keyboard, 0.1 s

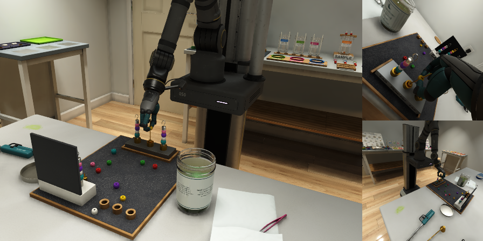R -78 378 790, -2 100 -5, -35 -5 -94, 4, tips 14 26 90, 15 49 92, 5 37 58. Base. Camera 1201, 2 40 92, 100 -4 0

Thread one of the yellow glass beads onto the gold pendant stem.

> f7 thumb 0 -2 0 index 0 2 0
